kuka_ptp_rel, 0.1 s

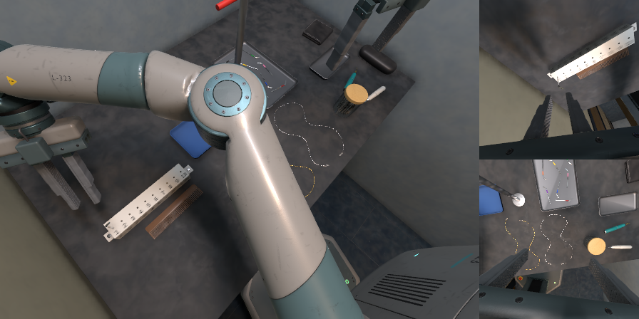R joints 118 33 -89 99 -64 103 -111, 550 -156 304, 0 0 -100, 0 -100 0, 128. L joints 101 -10 98 69 -134 -101 110, 557 487 154, -55 9 -83, -16 -99 0, 30. Torso joints 584. Camera 334 293 644, 30 -26 -92, -48 -87 9

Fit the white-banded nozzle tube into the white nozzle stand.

END
